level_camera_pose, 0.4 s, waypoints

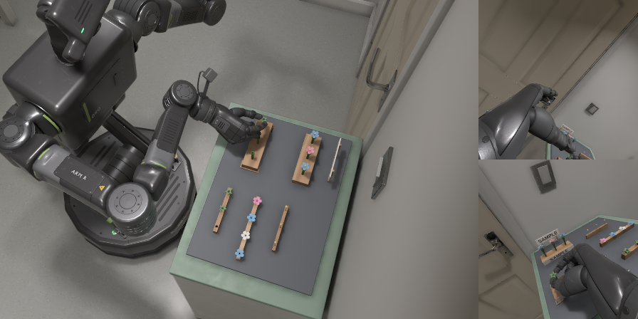R 69 1158 618, 74 55 38, 48 -3 -88, 2, tips 15 33 124, 16 57 125, 6 43 72, -10 40 64, -21 39 58. L 30 949 911, 20 9 -97, -96 21 -18, 96, tips 15 12 123, 21 -106 124, 4 -106 125, -13 -107 122, -28 -104 102. Base. Camera 1240, 1 92 40, 100 -1 0
R517789404574555538548497412002t500500500i500500500m500500500r500500500l500500500 L507737478520509403404521482096t500500500i500500500m500500500r500500500l500500500 B500500500

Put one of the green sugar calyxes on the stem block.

R517790405574555538548497412000t500502500i500499500l501500501
